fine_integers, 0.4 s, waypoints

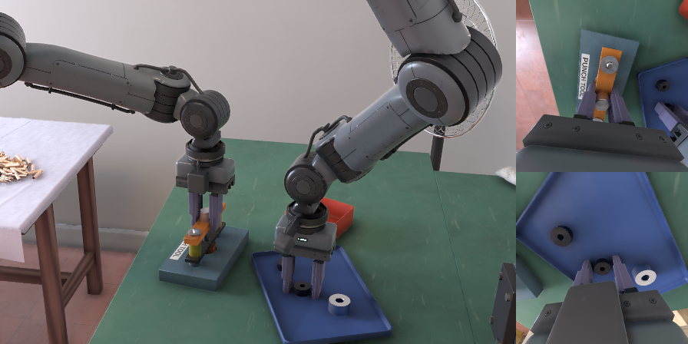R 237 -249 16, 0 0 -100, 0 -100 0, 40. L 287 -52 81, 0 0 -100, 0 -100 0, 25. Base. Camera -756 -457 702, 87 26 -42, 30 -95 3
23695,-24909,1627,-31368,-65,-2,3994,28679,-5186,8137,-31397,-30,-27,2545,0,0,0

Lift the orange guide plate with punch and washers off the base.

23683,-24931,1701,-31367,-65,-3,3995,28645,-5181,10579,-31409,-64,-39,1508,-30,0,1
